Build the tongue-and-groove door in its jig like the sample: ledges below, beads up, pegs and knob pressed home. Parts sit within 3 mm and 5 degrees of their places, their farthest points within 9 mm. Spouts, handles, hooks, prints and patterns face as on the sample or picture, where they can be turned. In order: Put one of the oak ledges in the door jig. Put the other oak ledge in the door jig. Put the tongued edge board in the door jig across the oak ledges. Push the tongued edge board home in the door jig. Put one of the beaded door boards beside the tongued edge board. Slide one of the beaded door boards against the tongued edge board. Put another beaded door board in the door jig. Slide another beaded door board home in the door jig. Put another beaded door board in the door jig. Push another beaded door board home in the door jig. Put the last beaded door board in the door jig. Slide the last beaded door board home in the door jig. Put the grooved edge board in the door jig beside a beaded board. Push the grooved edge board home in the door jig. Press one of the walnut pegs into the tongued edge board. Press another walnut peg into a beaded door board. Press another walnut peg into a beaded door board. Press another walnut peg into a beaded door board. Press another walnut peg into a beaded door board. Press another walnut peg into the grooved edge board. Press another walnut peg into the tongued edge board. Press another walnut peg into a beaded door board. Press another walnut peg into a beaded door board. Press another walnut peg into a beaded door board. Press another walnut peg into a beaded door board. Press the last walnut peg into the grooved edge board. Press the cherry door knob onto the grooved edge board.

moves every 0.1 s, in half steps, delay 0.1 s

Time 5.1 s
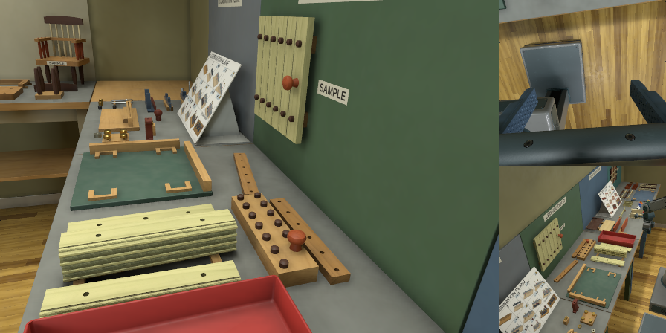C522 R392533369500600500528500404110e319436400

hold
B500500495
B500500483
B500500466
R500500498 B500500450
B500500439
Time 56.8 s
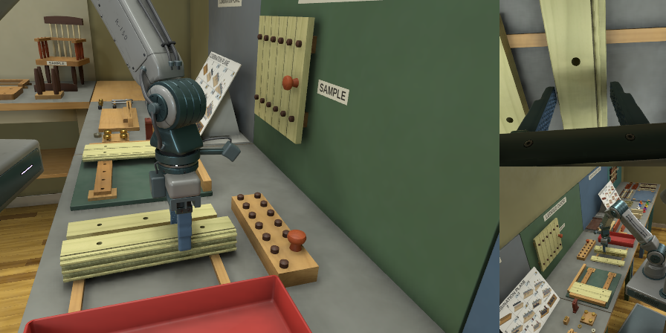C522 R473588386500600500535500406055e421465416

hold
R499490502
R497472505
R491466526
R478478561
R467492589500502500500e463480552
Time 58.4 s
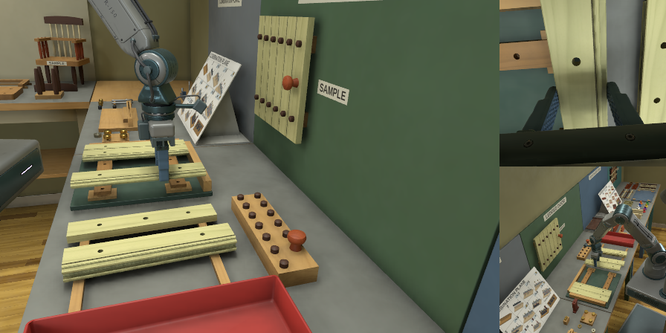C522 R452582444500600499533499405055e394456446

R463498602501502502500
R464500600
R465500595e462512542
R471498579e467510537
R479496558
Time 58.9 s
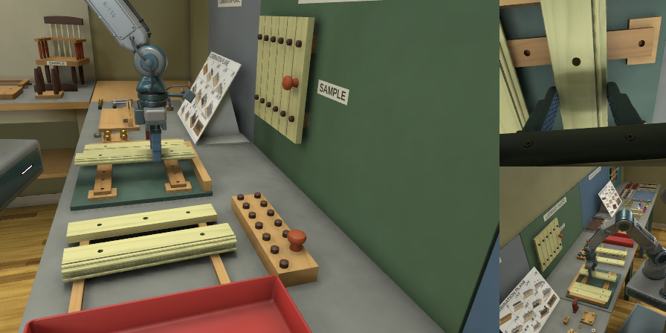C522 R443582468500600499532499405055e386457455

R489498534
R496500514
R499500502500502500500
hold
hold
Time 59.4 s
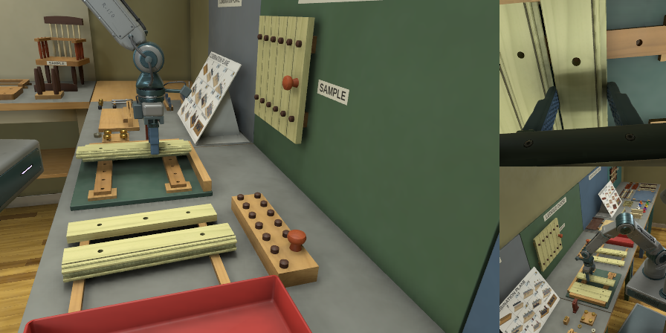C522 R440582476500600500531500405055e383458458

R501512498
R503526495
R503532495
R501530496
R499526498
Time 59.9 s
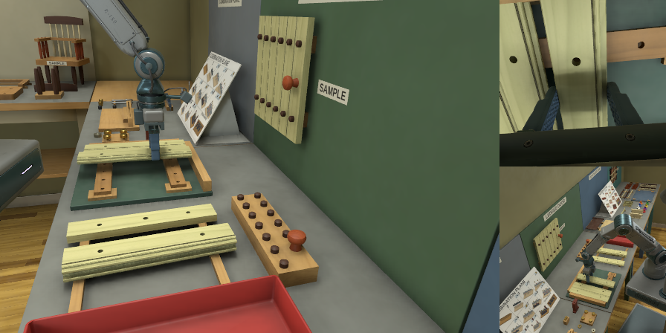C522 R441587475500600499531499405055e386461460

R500520500
R506512505
R507504508
R504500507
R504500505500500500510
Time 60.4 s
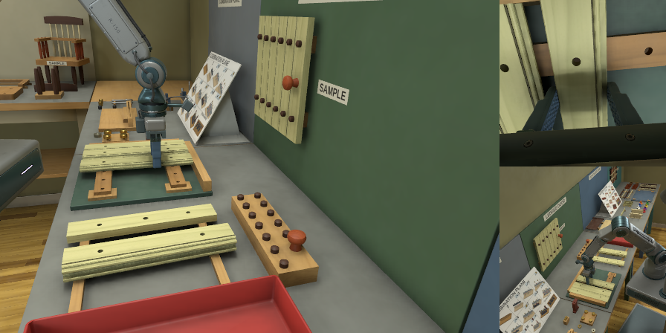C522 R441591476500600499531499405055e388463462

R503500503500498500505
hold
R493498498504500501500
R484496494511500503500
R474496491518500505500
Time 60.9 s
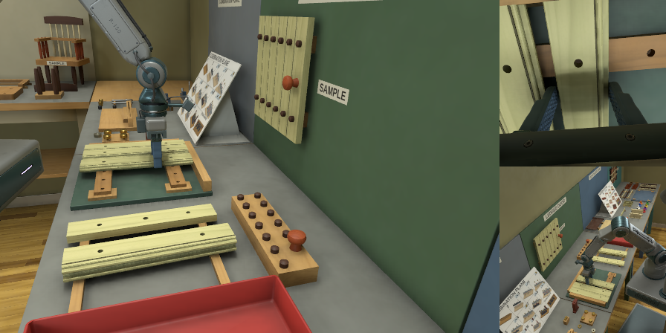C522 R441591476500600500531500405060e388463461

R467494487521500508500
R465492487523500508500
R468492489523500506500
R474494491518500505500
R482494495512500505500
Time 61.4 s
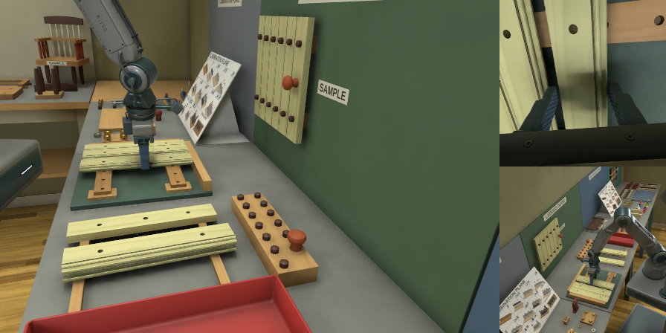C522 R433589474494598519531520407060e394456447

R488496508
R490500517
R492502523
R493500521
R497500518
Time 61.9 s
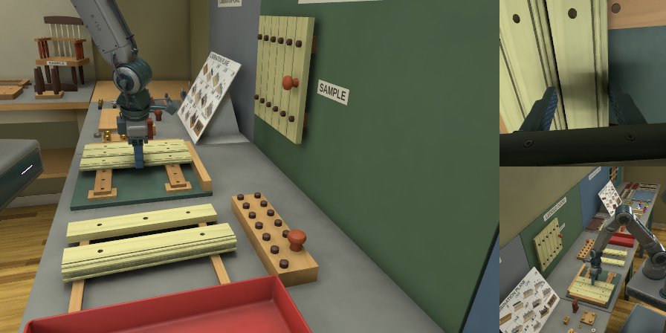C522 R430589476492597524530525408060e394455444

R498500515
R498500509
hold
R499498504502500499500
hold
hold
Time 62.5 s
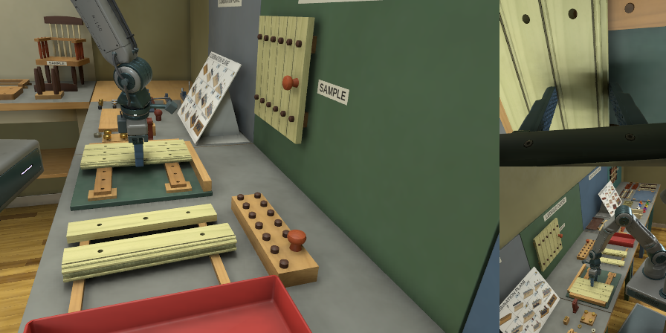C522 R429589478492597523530525408061e393455446

R501500498
R504496491
R506480484e487490491
R509466474500500500508
R521472450496500499500
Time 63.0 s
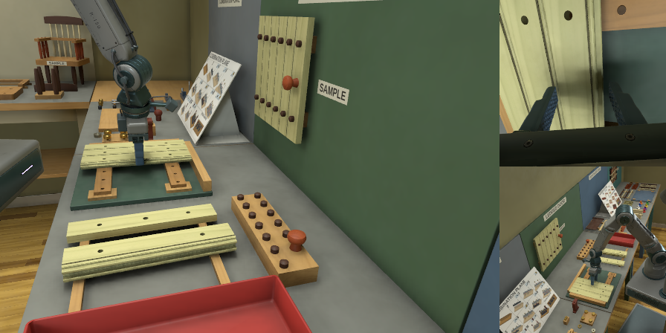C522 R430585475492597524530525408068e391453444

R537488421493500498500
R546496401493498498500
R549498396491498498500
R549498396491498496500
R549498396491498496500
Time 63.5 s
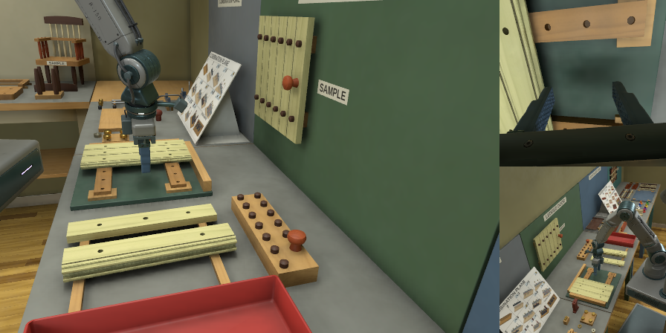C522 R442583451494598517532518407068e396452436

R549496394491498496500e525506478
R549496396491498498500e527508480
R550498398491500498500e531510477
R547498397493500496500e532512474
R549496396493498496500
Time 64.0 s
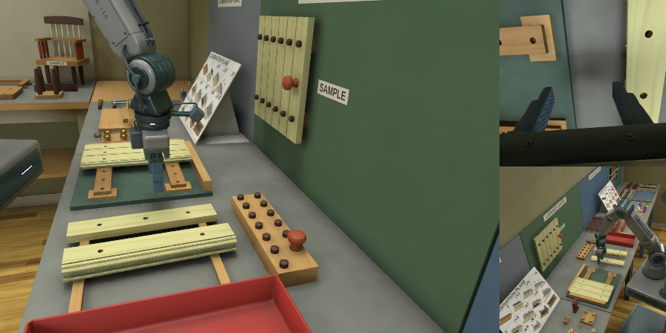C522 R454582427496599511533512406068e402454430

R549496396491498496500
R549498396491498496500
R547498397491498496500
R544496402491500498500
R543496411493500498500
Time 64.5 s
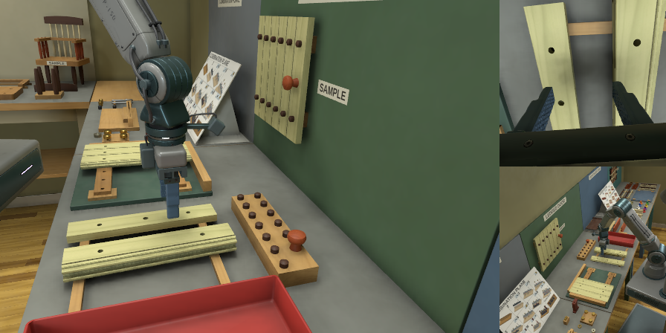C522 R468581397498600503535503406068e413459421

R534498430495500497500e525518480
R522498452495498497500
R510500478
R504500493
hold
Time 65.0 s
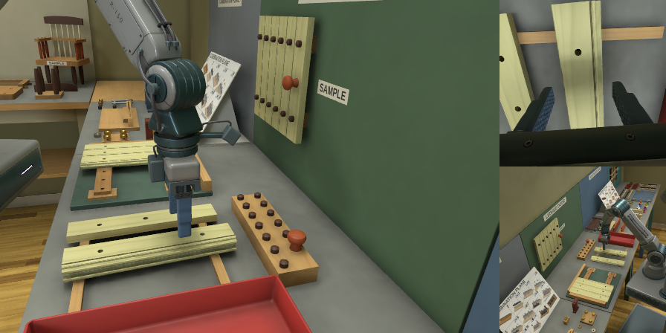C522 R473581386500600500536500407068e417462417

hold
R500514500
R500528500
R501536502
R501536502
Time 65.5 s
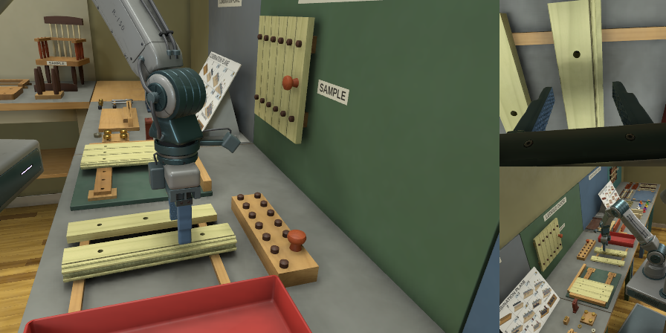C522 R473586386500600500536500407068e420464417

R498532501
R500528500
R500514500
hold
R500500500
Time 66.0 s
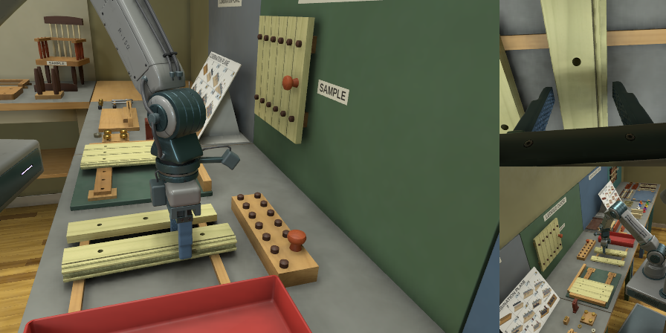C522 R473591386500600500536500407068e423467416

hold
hold
hold
R500500500500500500470
hold
hold
